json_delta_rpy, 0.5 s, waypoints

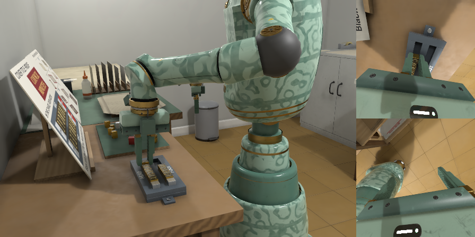R 250 -442 745, 0 1 -100, -1 -100 -1, 110. L 391 438 860, 7 4 -100, -93 -35 -8, 16. Base. Camera 270 1151 1181, 5 -95 -29, -100 -4 -5

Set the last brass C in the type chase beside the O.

{"right": {"position": {"x": -0.1, "y": -0.1, "z": 0.0}}, "left": {"position": {"x": 1.2, "y": 1.3, "z": -5.4}, "rotation": {"roll": -1.4, "pitch": 4.0, "yaw": -0.1}, "grip": 0.00}, "base": {"forward": 0.0, "left": -0.1, "turn_left": 0.0}}
